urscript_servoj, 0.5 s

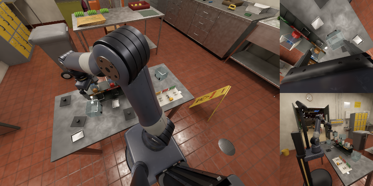R joints -35 29 79 0 72 -27, 441 263 266, 0 0 -100, -88 47 0, 110. Torso joints 558. Base. Head -24 56. Camera 6 126 751, 51 -22 -83, -40 -92 0
servoj([-0.6048, 0.5129, 1.3796, -0.0011, 1.2485, -0.4729])
rq_move(0)
set_torso([0.558])
set_base([0.000, 0.000, 0.0000])
set_head([-0.4106, 0.9806])

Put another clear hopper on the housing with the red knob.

servoj([-0.7347, 0.6700, 1.4127, 0.0058, 1.0569, -0.6199])
